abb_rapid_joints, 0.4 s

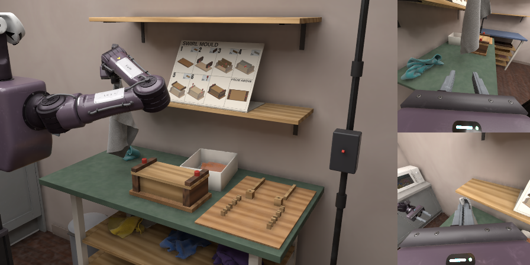R joints 114 64 -85 128 -43 -10 -59, 531 -67 1330, 73 59 -34, 62 -78 -1, 3. L joints 95 82 -123 96 -9 55 -123, 496 273 1045, 26 -91 -31, -96 -27 -1, 41. Torso joints 794. Base. Camera -702 -1145 1588, 84 46 -30, 48 -88 0
T_ROB_R: MoveAbsJ [114.5,64.1,-85.4,127.5,-43.0,-10.2,-58.8], vmax, fine, tool0;
T_ROB_R: g_MoveTo 2.7;
T_ROB_L: MoveAbsJ [95.5,81.8,-123.1,95.6,-8.8,55.2,-123.0], vmax, fine, tool0;
T_ROB_L: g_MoveTo 40.8;
Set_torso [794.3];
Set_base [0.0,0.0,0.0];

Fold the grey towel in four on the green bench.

T_ROB_R: MoveAbsJ [110.9,65.9,-88.9,129.8,-37.8,-13.9,-62.6], vmax, fine, tool0;
T_ROB_R: g_MoveTo 0.1;
T_ROB_L: MoveAbsJ [90.7,78.2,-125.6,92.1,-0.3,55.3,-121.5], vmax, fine, tool0;
Set_torso [827.5];
